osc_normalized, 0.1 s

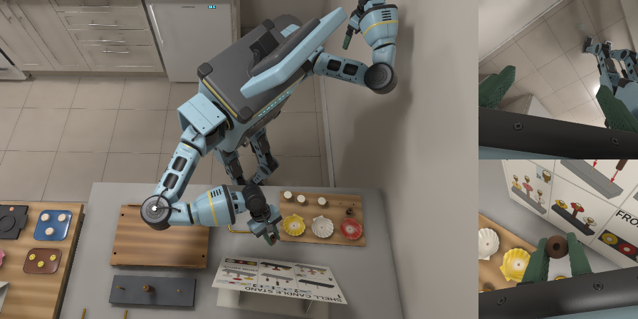R 450 -316 185, 57 -6 -82, -11 -99 0, 24. L 130 476 374, -1 0 -100, 0 -100 0, 110. Base. Camera 591 -582 1378, -34 30 -89, 69 73 -2

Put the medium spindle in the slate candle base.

[-0.046, -0.143, -0.001, 0.000, -0.001, -0.020, 0.66, 0.000, 0.000, 0.000, 0.000, 0.000, 0.000, -1.00, 0.000, 0.000, 0.000]
